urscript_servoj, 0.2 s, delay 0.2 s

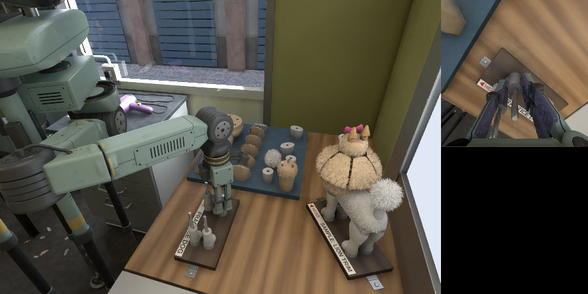R joints 97 104 -84 127 -75 86 14, 549 -199 67, 0 0 -100, 28 -96 0, 31. Torso joints 618. Base. Camera 538 -744 631, 3 82 -57, 99 -9 -7
servoj([1.6849, 1.8183, -1.4709, 2.2080, -1.3147, 1.5059, 0.2414])
rq_move(189)
set_torso([0.618])
set_base([0.000, 0.000, 0.0000])

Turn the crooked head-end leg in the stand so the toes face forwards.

rq_move(217)
